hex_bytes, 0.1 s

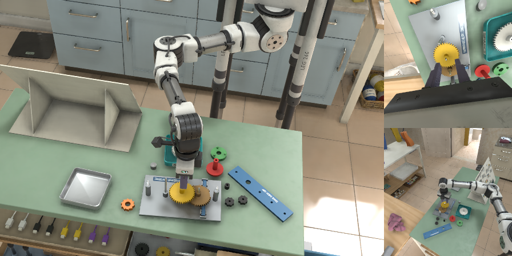R 39 1053 808, 0 100 1, 6 -1 100, 34. Base. Camera 2008, 4 72 69, 100 -6 0

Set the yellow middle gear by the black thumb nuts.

8057F8821800800800B12800800800
